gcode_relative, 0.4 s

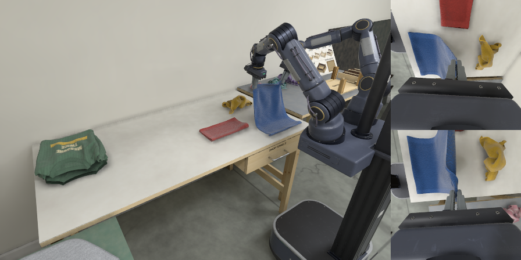R 544 -112 1055, 14 34 -93, 99 1 15, 5. L 548 129 1070, 15 -9 -98, 99 0 15, 3. Base. Camera -446 1163 1589, 74 -45 -50, -54 -84 -3

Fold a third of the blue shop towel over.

T1 G91 G1 X43.5 Y-0.1 Z-42.5 A-0.1 B-3.9 C0.2 S0.0
T2 G91 G1 X44.5 Y0.4 Z-42.9 A-0.2 B-3.5 C0.2 S0.0
